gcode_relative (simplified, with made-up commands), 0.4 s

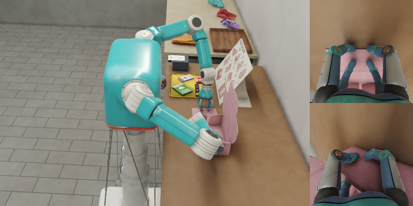R 427 -155 34, 57 2 -82, -61 69 -40, 12, tips 0 -14 119, 15 0 119, 0 11 117, -10 0 119. L 401 230 15, 1 -14 -99, 70 70 -9, 36, tips 0 24 123, 25 0 123, 0 -25 124, -25 0 123. Base. Camera 91 -1432 1174, 1 83 -56, 100 1 2

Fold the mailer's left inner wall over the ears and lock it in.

T1 G91 G1 X0.0 Y0.0 Z0.0 A0.0 B0.0 C0.0 S0.0
T2 G91 G1 X-1.5 Y1.0 Z11.8 A-11.8 B0.1 C-0.1 S42.8
T2 M100 (thumb) 0.0 1.1 0.8
